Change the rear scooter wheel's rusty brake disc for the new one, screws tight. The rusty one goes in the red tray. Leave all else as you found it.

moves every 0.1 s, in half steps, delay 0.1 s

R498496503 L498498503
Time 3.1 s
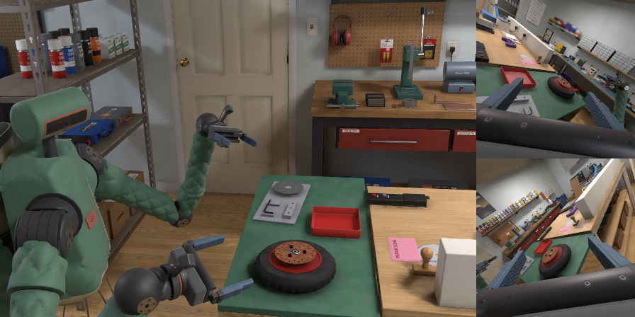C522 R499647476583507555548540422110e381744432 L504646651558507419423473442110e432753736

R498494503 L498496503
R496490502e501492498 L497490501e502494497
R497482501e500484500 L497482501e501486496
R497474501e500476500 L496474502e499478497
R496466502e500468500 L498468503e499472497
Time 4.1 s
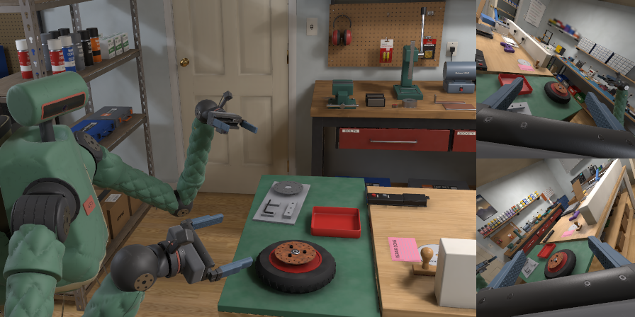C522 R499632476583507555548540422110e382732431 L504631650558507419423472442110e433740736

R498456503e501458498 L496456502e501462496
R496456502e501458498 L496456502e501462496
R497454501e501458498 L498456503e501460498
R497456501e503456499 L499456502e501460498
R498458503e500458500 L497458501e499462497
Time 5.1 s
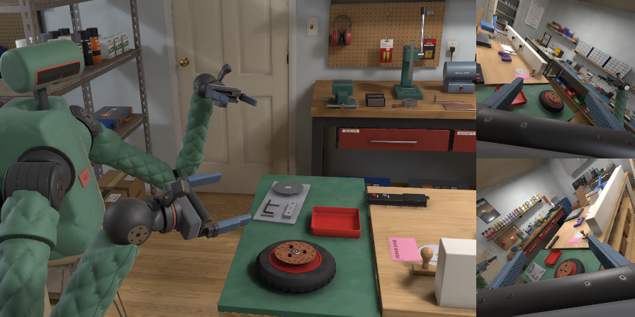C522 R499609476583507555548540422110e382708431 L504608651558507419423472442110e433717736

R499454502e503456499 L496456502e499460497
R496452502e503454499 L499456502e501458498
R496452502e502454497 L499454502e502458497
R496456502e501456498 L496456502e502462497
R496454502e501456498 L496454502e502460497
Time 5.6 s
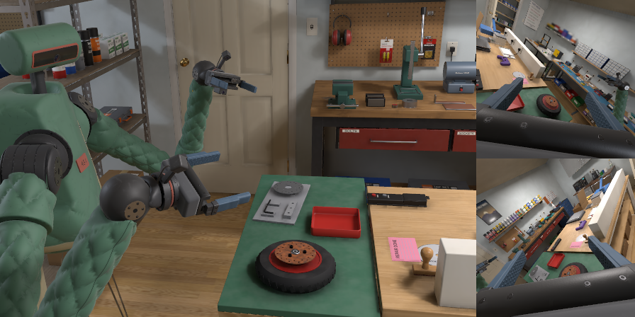C522 R499597476583507555548540422110e382697431 L504596650558507419423472442110e433705736

R496458502e503458499 L498458503e501462496
R498454503e503456499 L498456503e502460497
R498456503e503456499 L496458502e501462496
R496456502e501456498 L496456502e502460497
R496456502e501458498 L498458503e502462497
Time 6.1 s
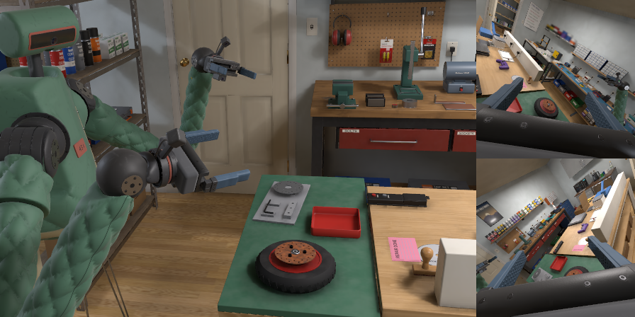C522 R499585476583507555548540422110e382683431 L504584651558507419423472442110e433692736

R496458502e503458499 L498458503e501462496
R499452502e504454498 L496454502e502458497
R499454502e504454498 L496454502e502458497
R496456502e501458498 L496458502e502462497
R496458502e501458498 L498458503e501462496
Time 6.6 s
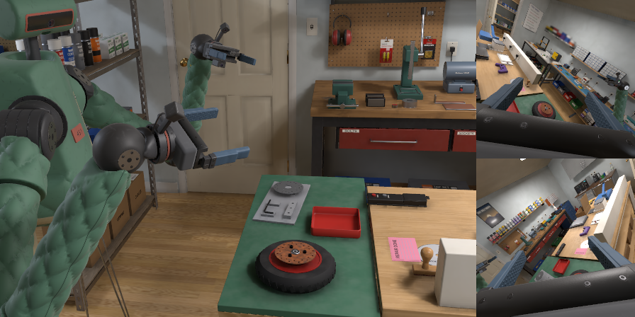C522 R499574476583507555548540422110e382672431 L504573651558507419423472442110e433680736

R496458502e501458498 L498458503e501462496
R496458502e502458501 L496460502e498464496
R496464502e499464504 L496466502e493468496
R498472503e498470503 L496474502e494476494
R498480503e500478500 L498480503e499484494
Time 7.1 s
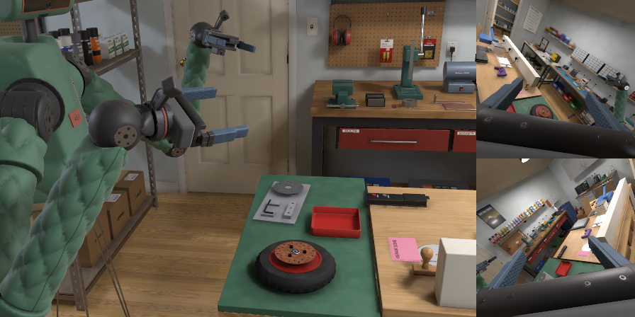C522 R499565476583507555548540422110e381662432 L504564651558507419423473442110e431671736

R496486502 L498488503e502492497
R496492502
hold
hold
L496496502
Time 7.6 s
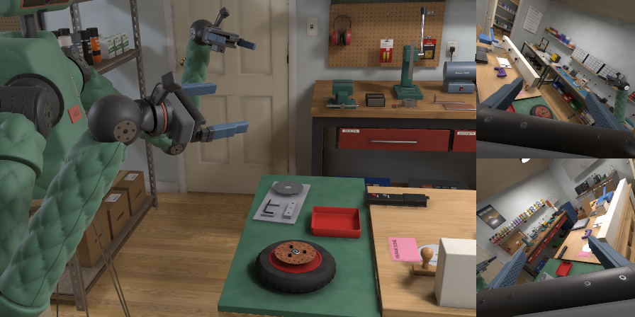C522 R499564476583507555548540422110e381661432 L504563651558507419423472442110e431670736

hold
B497500495
B490499481
B482499463
B477499453
B476499451
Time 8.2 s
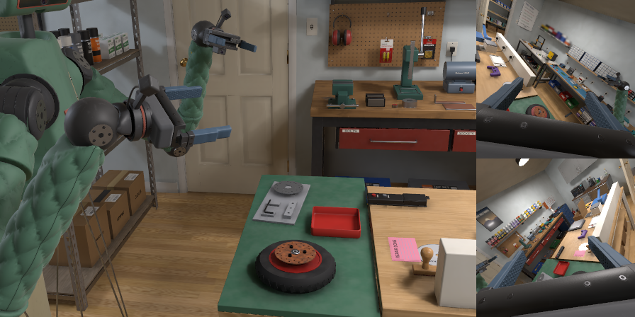C522 R489564467586507550543540419110e367661430 L504563641553507416420472447110e435670730

B480499460
B488499476
hold
hold
hold
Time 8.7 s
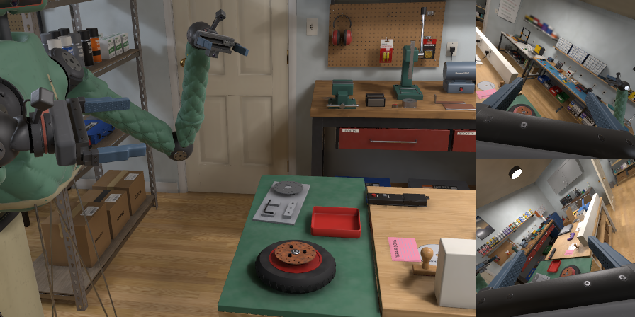C522 R462563450592507539534540415110e339660427 L497562621543507410414473457110e441670718

hold
hold
hold
hold
hold
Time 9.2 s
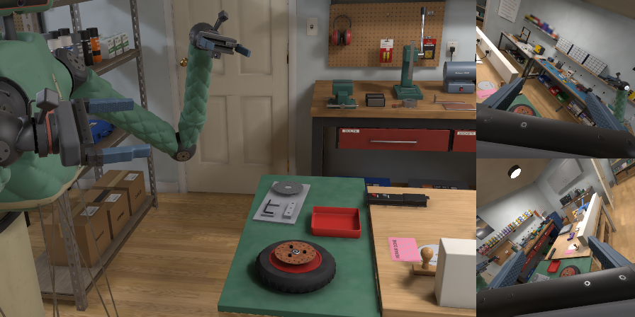C522 R462563450592507539534540415110e338661428 L497562621543507410414473457110e442670718

R504500508 L504504505503500499460
R511514517493494503500 L503524507514498493460
R521530530484488506500 L503548509526494486460
R532544545481484507500 L507574514533494483460
R545558556482484505500 L511596519534496484460
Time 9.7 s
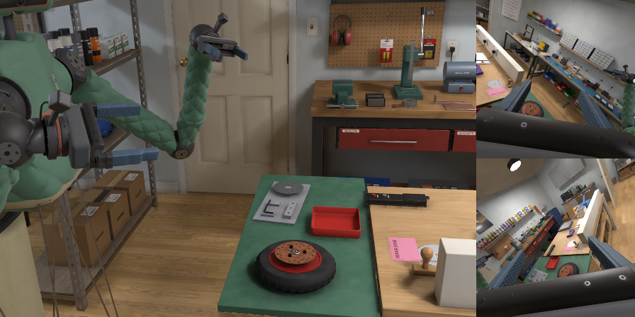C522 R467568455589513544538535414110e339659426 L499570622546516413414485451070e436669726

R552566563482484505500 L514608522536498485460e444512545
R553570564481484507500 L516612520536498485465
R555572563484484506500 L517614518536498485500
R554572560484484506500 L517610518536500485500
R553570561482482505500 L516610520538502487500
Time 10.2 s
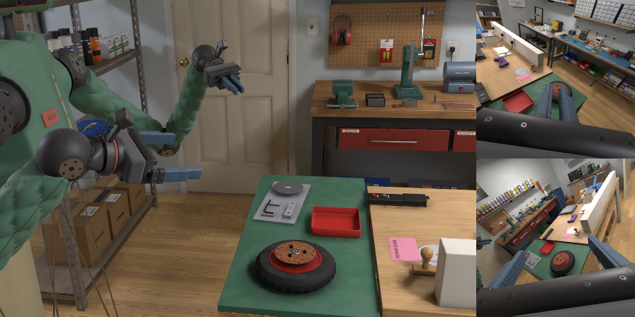C522 R480586469581524553548525416110e342655424 L504597626551535422415511449012e423671736

R550568562483482503500 L516608520537502488500
R552570563485482504500 L516610520537504491500e471496526
R551570560485482504500 L516610520537504491500e477496521
R551570560485482504500 L518610519537506491500e481494518
R551570560485482504500 L518608519537508491500
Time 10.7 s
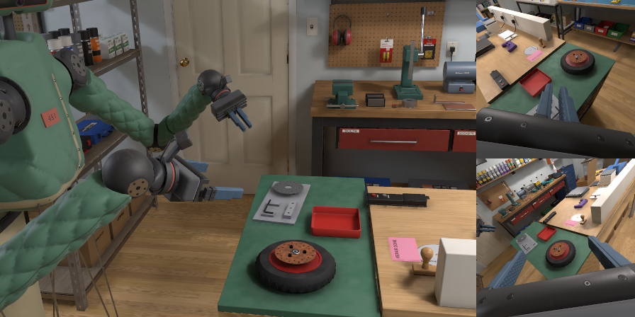C522 R495606486570536562561514422110e352649420 L509629631554555436416537460012e412669746

R551570560484480502500e579518519 L518608519536508493500
R551572560486480503500e584530529 L517610518538508494500
R550570559486480503500e583532534 L518606517537508495500
R550572559486480503500e584532539 L519608518537510495500
R549572556488480504500 L519602515535512497500
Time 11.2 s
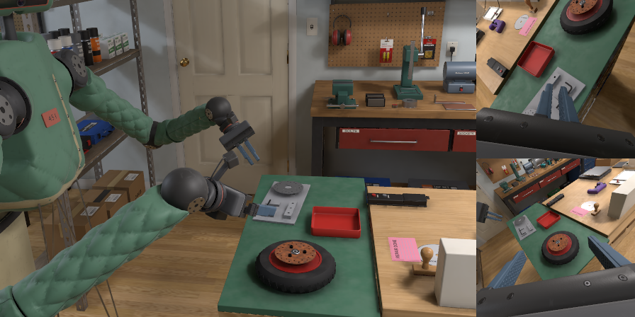C522 R510627502556547568575506434110e371653425 L514659635554571454416552483012e409668749

R548570558489480502500 L518592512537512498500
R546572557487480501500 L517578511536512500500
R546574554487480501500 L516564508535512502500
R546574554489478502500 L512544508535514502500
R546578554489478502500 L508528506534514503500
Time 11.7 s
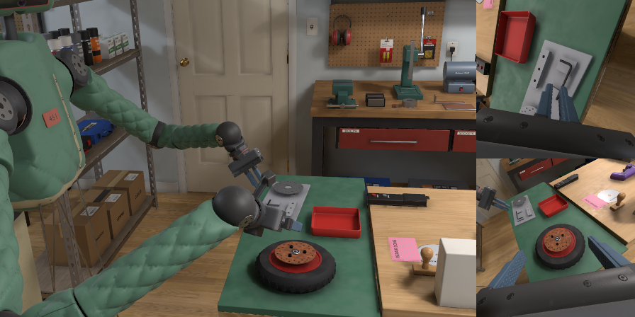C522 R524648517541556572586502449110e390661436 L520684638550583475417554511012e414667747

R540576548491480503500 L504512505521508502500
R535572542492478502500e563522556 L499502502
R526562537490478501500e557516552
R517554528490478501500
R508538513492478502500 L497496501500500500500
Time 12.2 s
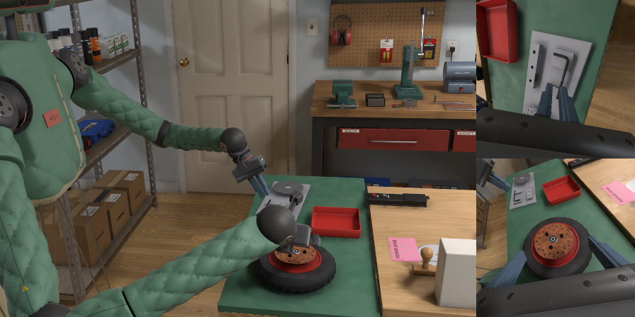C522 R536671531523564574596500471110e408666450 L522688639548587485417550526012e419665745

R501528506493480503500
R497512501496488502500
R497502501
hold
hold
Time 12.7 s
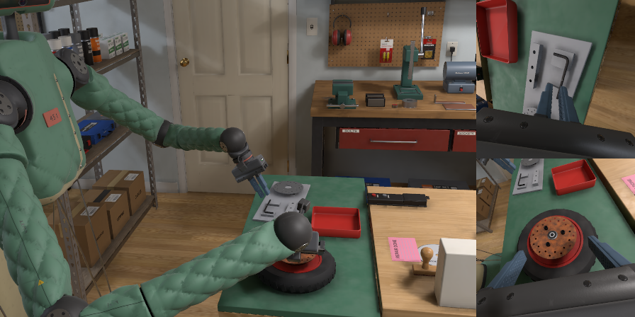C522 R536677532513567573598500483110e412665452 L521688639548587485417550526012e419665745

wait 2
R496496499 L498496499
hold
L496496499
R498496499
hold
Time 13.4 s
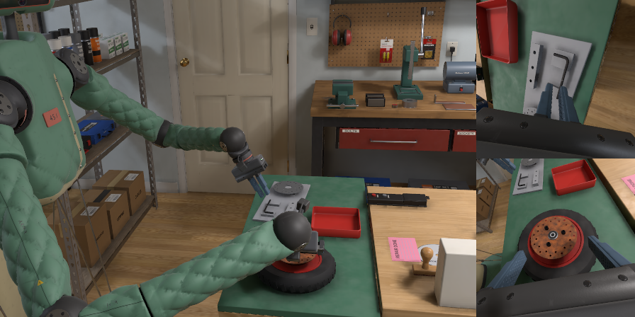C522 R536676532513567573598500482110e411665452 L521688639548587485417550526012e419665745

hold
R494512501 L501516503
R492528502 L503534502e494518487
R491536503498500499500 L504536501
R493536503 L507526500
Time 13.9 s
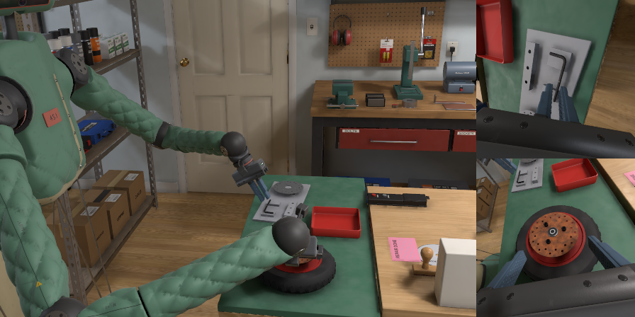C522 R535681532513567573598500482110e410666452 L522693639548587485417550526012e418666745

R494532501 L506518499
R496524502 L504512498
R497520501 L503506499
R497522501 L502504501
R497522501
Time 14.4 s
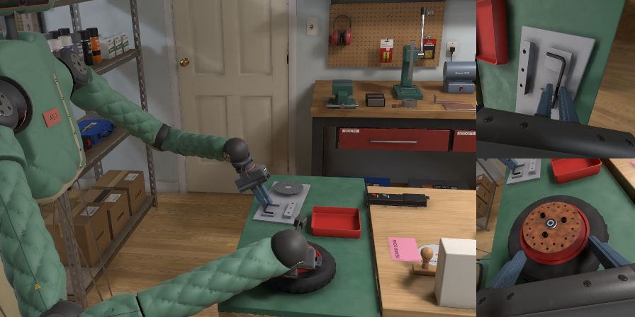C522 R535688532513567573598500482110e408669453 L524698639548587485417550526012e418668743

R497528501
L501500498
L502500497500500500487
hold
hold
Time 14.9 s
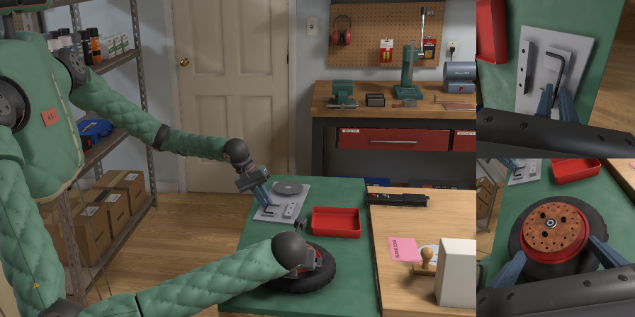C522 R535688532513566574598500482110e408669454 L524698639548587485417550526004e418668743

hold
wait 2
L498490499
L498482499499498502500
L496476495493490510500
L495474489488482521500
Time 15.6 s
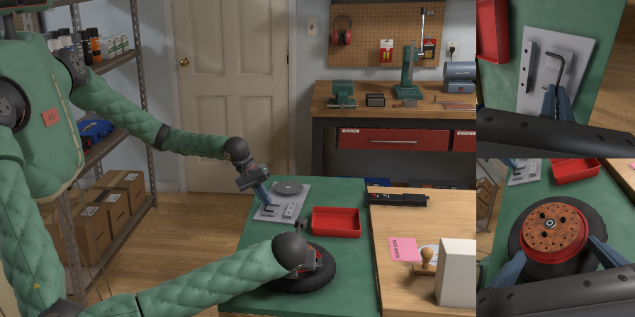C522 R535688532513566574598500482110e408669454 L523696639545588485415548522004e419668742

L496470478485480526500
L496470466485478526500
L494470458485478526500
L495466446485478526500
L494466441485476526500e539526430
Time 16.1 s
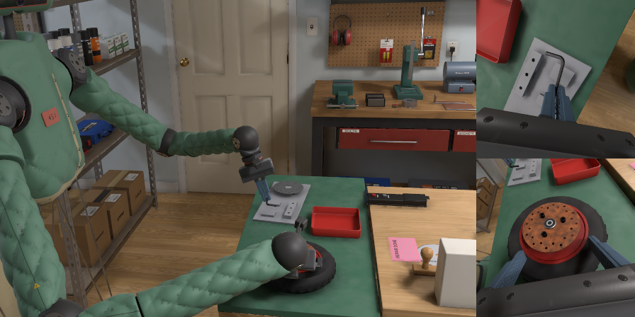C522 R535688532513566574598500482110e408669454 L523689631528594479404529500004e426671734

L494470441485478526500e534528427
L496472437483478525500
R495530504 L497472436483478525500
L494476436485478526500
L496476437486478524500
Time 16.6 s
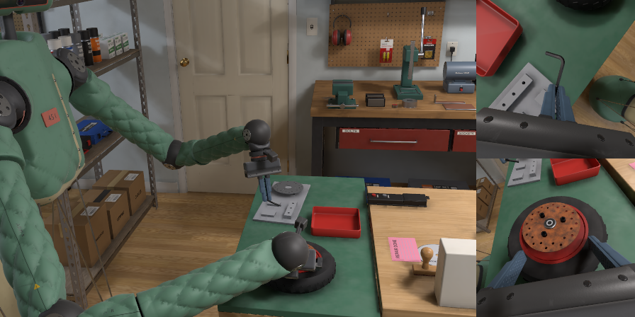C522 R535688532513565574598500482110e408669454 L521681612508594468403500474004e436678712

L496476437486478524500e532500452
L494476436483478525500e532494459
L495478435482476527500
L498478434483476525500
L496480433485478526500
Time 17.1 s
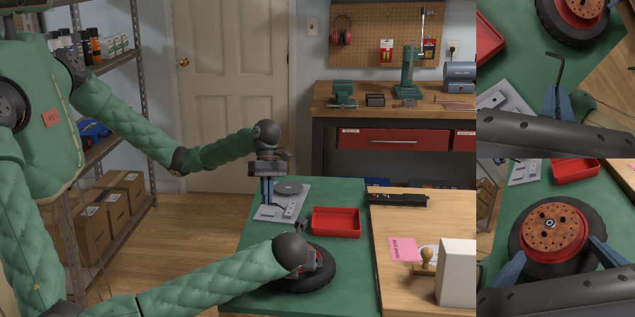C522 R535688532513565574598500482110e408669454 L521676596495590456413475457004e441679701

L496480433485478526500
L496482433483478525500e501522426
L497484436483476525500e496522426
L496484433483476525500e497520428
L498486434483478525500e496516433
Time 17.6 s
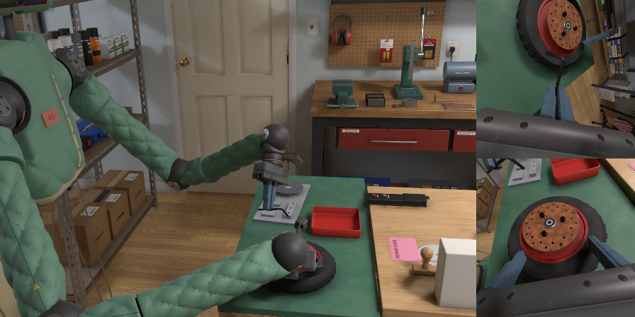C522 R535688532513565575598500482110e408669454 L520671577485580441433448446004e442684683

L499490437483478525500e492518432
L499492440483478525500e488518435
L500496442485476526500e483518438
L501498448485476526500e480518443
L499502454483476525500e477520448
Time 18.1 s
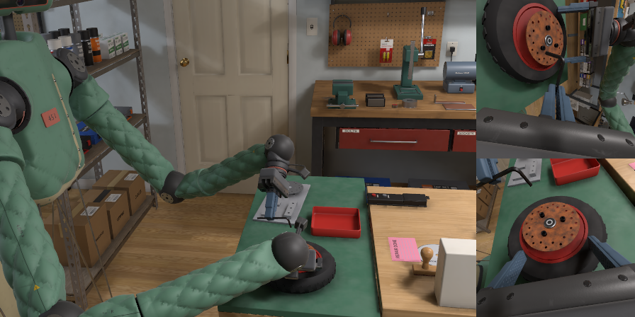C522 R535688532513565575598500482110e408669454 L521669560482566427461427444004e439690666

L500506464483478525500e470522454
L500508474485478523500
L499512483485478523500
L499512490490486515500
L499510497
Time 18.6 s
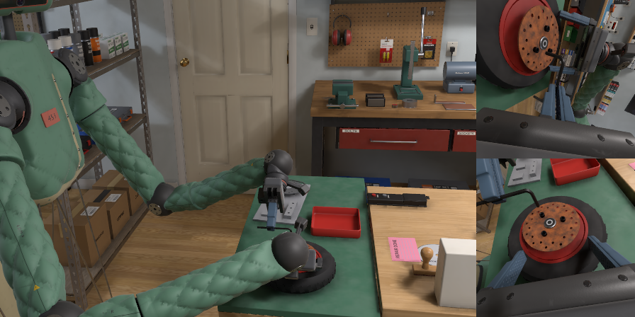C522 R535688532513565575598500482110e408669454 L521673551485550415491413451004e429697654

L500504500
hold
hold
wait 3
L499498504
hold
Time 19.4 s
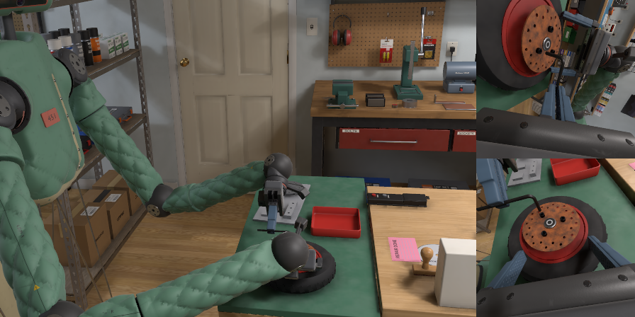C522 R535688532513565575598500482110e408669454 L521674551485550415491413451004e429697654

hold
hold
L498502503499504502500
L498508506499508502500
L499510504
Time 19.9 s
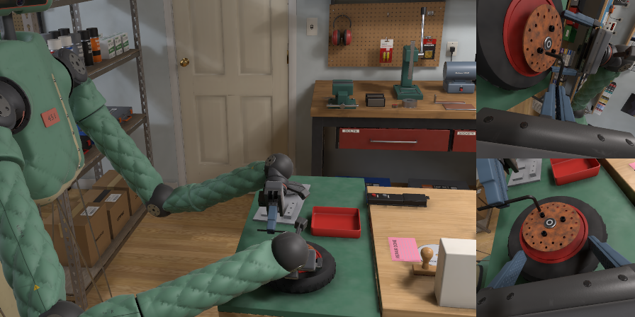C522 R535688532513565575598500482110e408669454 L521674552483549415491413452004e429697654

L501508503
L499506502
L499504502500498500500
L498502499500494500500
L498502499500490500500
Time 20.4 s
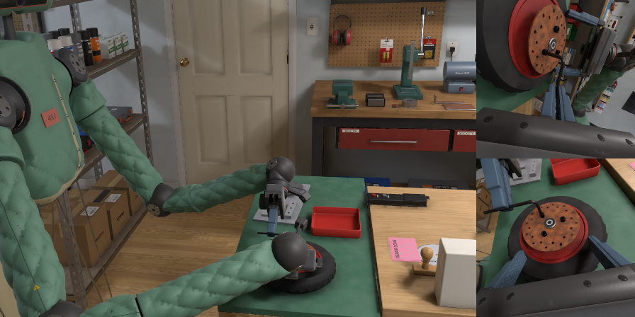C522 R535688532513565575598500482110e408669454 L521676552483549415491413452004e428697655

L497502498502490501500
L498500496500492500500
L498500499499494502500
L499498502e501500488
hold
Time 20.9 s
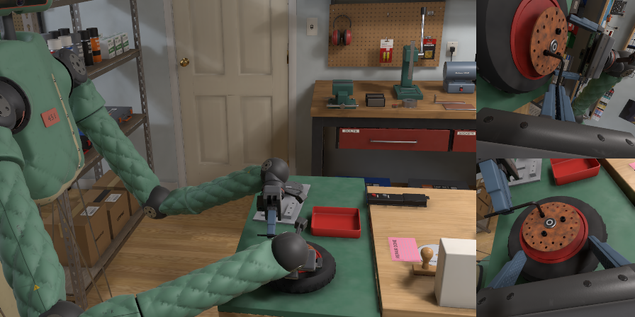C522 R535688532513565575598500482110e408669454 L521677551489549414494413451004e425699654

hold
L499498494500484500500
L499498487500470500500
L500500486500462500500
L499500483499462502500e452522468
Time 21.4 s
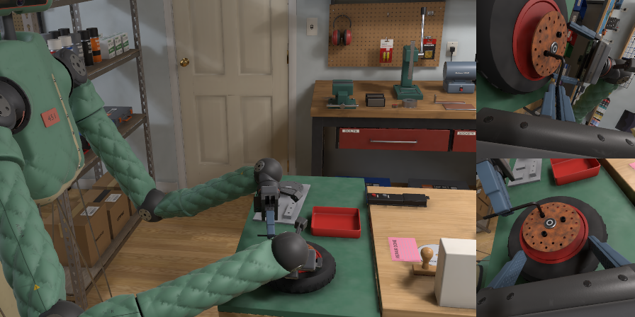C522 R535688532513565574598500482110e409669454 L521677549505550413502413450005e419702653

L500500478499462502500e450522460
L500500474498462503500
L502500472498462503500
L503500473498462503500
L504500476498462503500
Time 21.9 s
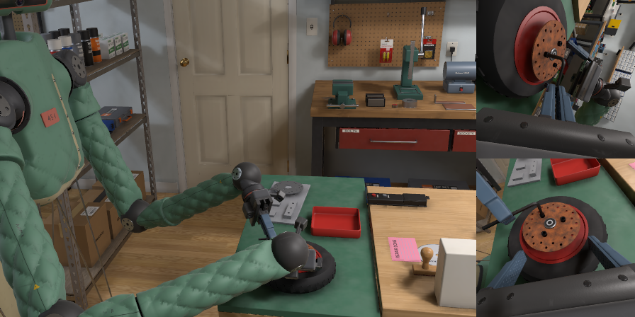C522 R535688532513565575598500482110e409669454 L523677544536550421519413454005e406708642

L505498482498466503500e469506460
L502490489496480502500e497500493
L497484498497498501500e521496519
L493486500499514502500e537490532
L493492500499526502500
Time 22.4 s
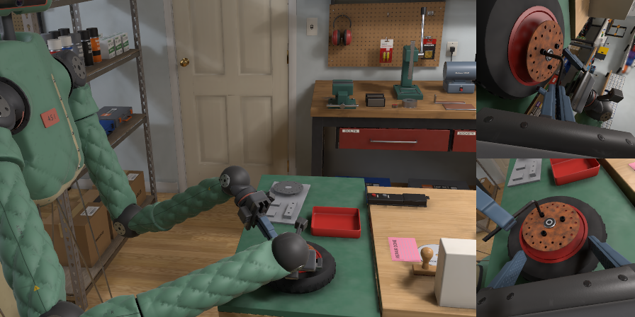C522 R535688532513565575598500482110e409669454 L523675541545550426526413457004e405708642

L492492497497534501500
L492492497500534500500
L493492500500534500500
L493494500500534500500
L494492501499532502500
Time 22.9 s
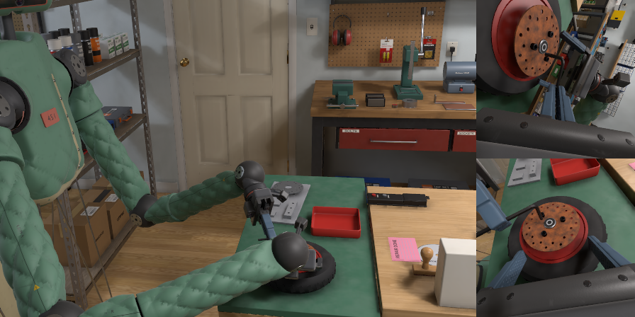C522 R535688532513565575598500482110e409669454 L521674541522550416513413452004e415704649

L493492503499534502500
L492496504500534500500
L492498502500534500500
L492500502499534502500e541476496
L493500503498530499500
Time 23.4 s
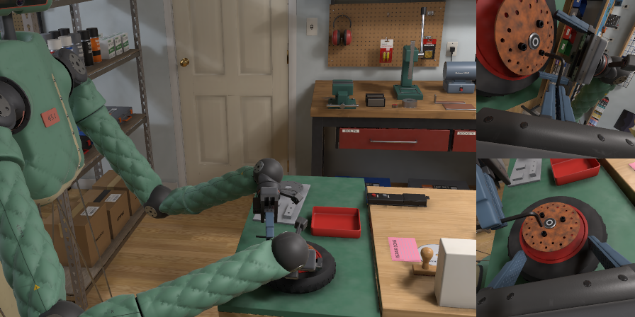C522 R535688532513565575598500482110e409669454 L520673541491549413497413451004e429697653

L495498504498518499500
L498496503500506500500
hold
L499498502
hold
hold
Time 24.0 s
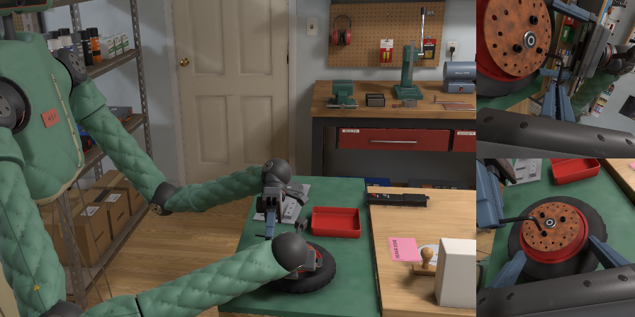C522 R535688532513565575598500482110e408669454 L519673541484549414493413452004e431695654

L499500502
L500500500
L500500500
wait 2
L496506502499498494500
L496512502497496491500
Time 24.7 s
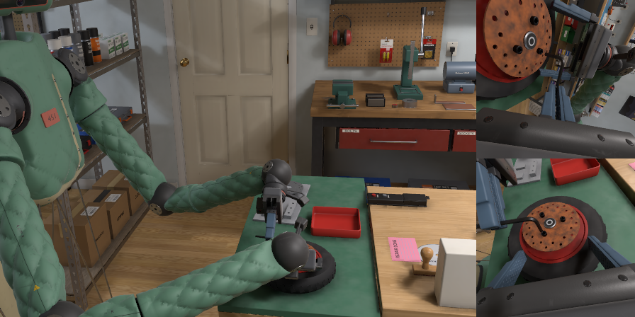C522 R535688532513565575598500482110e408669454 L519674541485549414493413452004e431695653

L497510501496496492500
L500506500
L499506502500498500500
L499506502
L500504500500494500500
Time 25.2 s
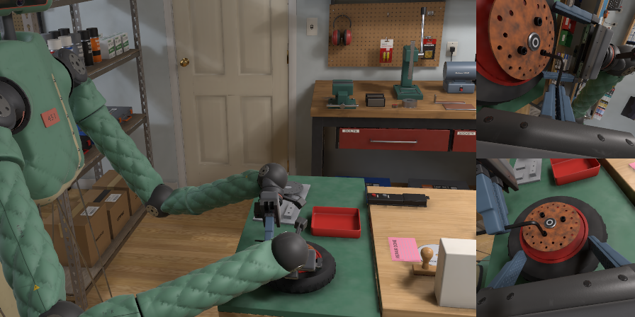C522 R535688532513565575598500482110e408669454 L519677540490548413490412453004e428697654

L499504497500490500500
L498502496500490500500
L498500496501492503500
L498498499501494503500
hold
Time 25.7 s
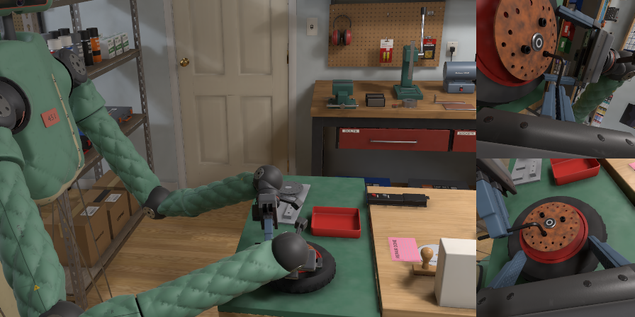C522 R535688532513565575598500482110e409669454 L519678539496548412493412453004e425699654

hold
L499498494500486500500e481510485
L499500490500470500500
L500500486500462500500
L501500481499462502500
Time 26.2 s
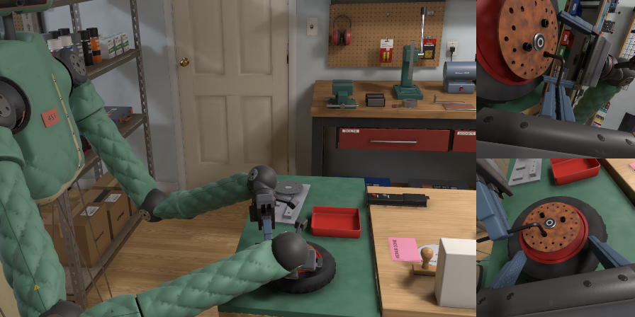C522 R535688532513565574598500482110e409669454 L519677538510548413500413451005e418703651

L501500477498462503500
L502500475498462503500
L505500474498462503500e448514437
L505498477496462502500
L506498480496464502500e460506445
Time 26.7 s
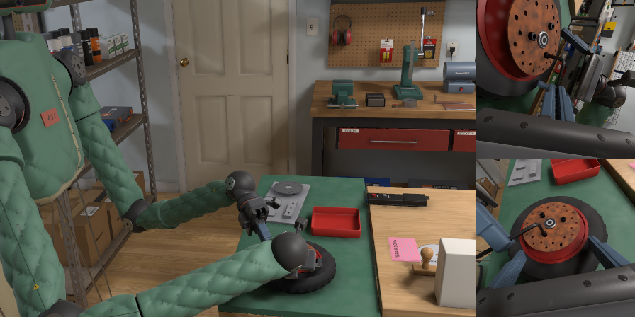C522 R535688532513565575598500482110e409669454 L521678533540548422517413454004e404707638

L506496484498468503500e484502473
L503490492499480502500e503498492
L497486498497496501500
L496486499497516501500
L498490503500530500500
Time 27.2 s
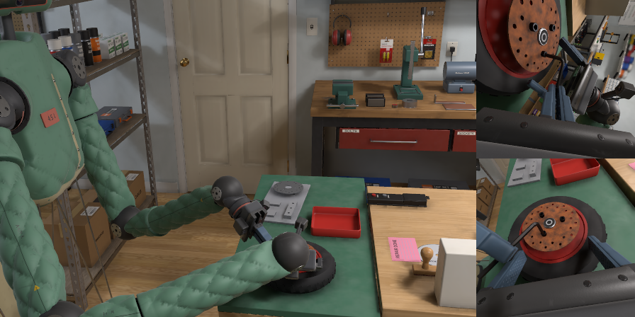C522 R535688532513565575598500482110e409669454 L522676530554548431526412459004e402708635

L503492507500536500500
L505494511499538502500
L508492513500538500500
L509494516500538500500
L511494519500536500500
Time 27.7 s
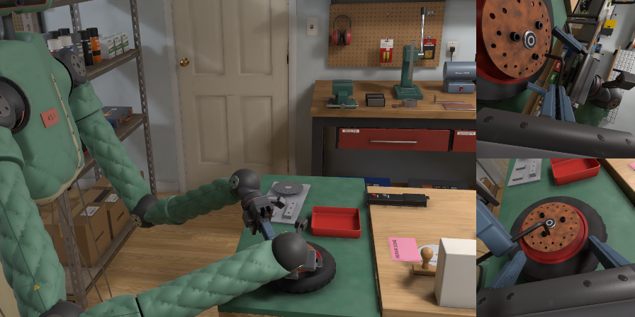C522 R535688532513565575598500482110e409669454 L523675532527548417510412453004e421701650

L514494522500538500500
L518494524500536500500
L520496528500536500500
L519496529500536500500
L519496529500536500500
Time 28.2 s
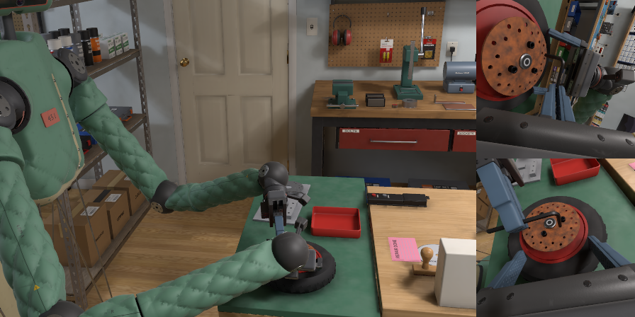C522 R535688532513565575598500482110e408669454 L528674538497548412494412452004e437692657

L519496529500538500500
L518496527502536501500e555456489
L515496524502536501500
L513498523500536500500
L512498525500536500500
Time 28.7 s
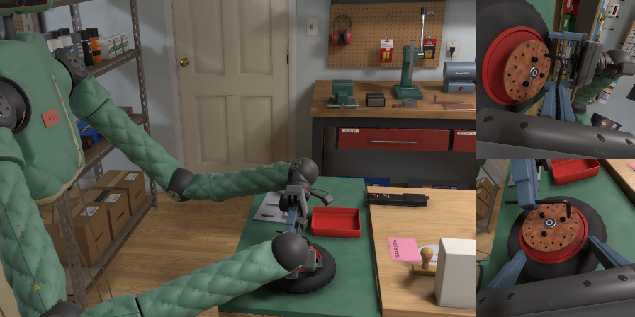C522 R535688532513565575598500482110e408669454 L533674544470548418479412456004e448682657

L511498524500536500500
L509498523500536500500
L507498519501536498500e553438482
L505498518501536498500e557428487
L504498519500536500500e557424487
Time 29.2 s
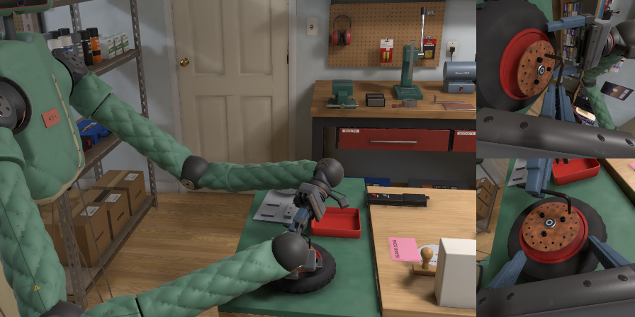C522 R535688532513565575598500482110e408669453 L536674550441548435464413467004e464665654

L504498519500536500500e554424480
L503498517501536498500e552422472
L501498513501536498500e546422463
L498500513500534500500e537432455
L499498509500522500500e523454462
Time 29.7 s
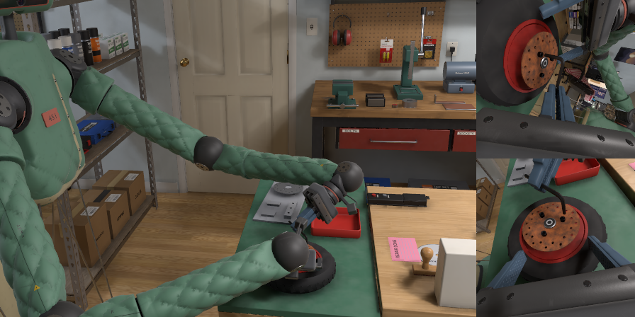C522 R535688532513565575598500482110e408669453 L537674554423548458455413481004e476648649

hold
hold
hold
hold
hold
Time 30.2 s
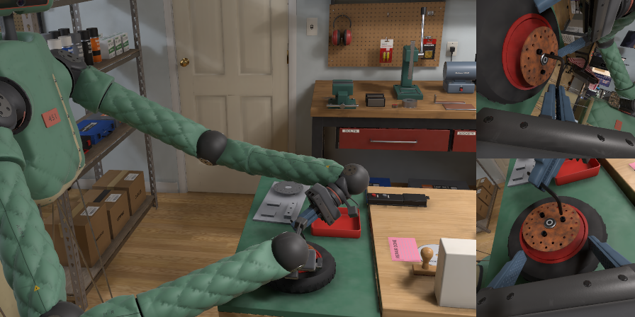C522 R535688532513565575598500482110e408669453 L537674555421548463454413484004e476646648

hold
L497496501
L496496502
hold
hold
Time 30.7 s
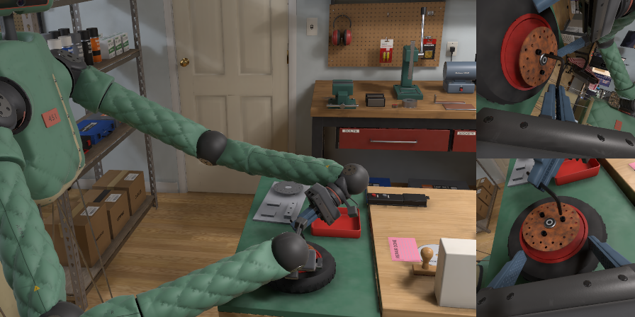C522 R535688532513565575598500482110e408669453 L537674555421548463454413484004e476646648

L499498502
L499502502
L502508501497500501500e506484484
L502510501496500499500e509482487
L501508503e508482488
L498508503e508484488
